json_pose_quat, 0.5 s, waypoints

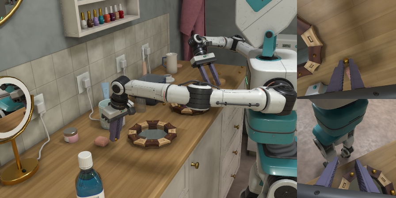R 290 -209 134, -42 49 -76, 76 64 0, 47. L 688 249 58, 24 -14 -96, 52 86 0, 15. Base. Camera 276 1338 715, 21 -90 -39, -98 -21 -5
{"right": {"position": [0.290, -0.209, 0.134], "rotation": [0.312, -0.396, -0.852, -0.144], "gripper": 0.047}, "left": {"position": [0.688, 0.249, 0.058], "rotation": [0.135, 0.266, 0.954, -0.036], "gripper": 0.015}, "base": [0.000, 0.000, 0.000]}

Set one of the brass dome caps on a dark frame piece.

{"left": {"position": [0.628, 0.191, 0.083], "rotation": [0.129, 0.369, 0.919, -0.051], "gripper": 0.000}}
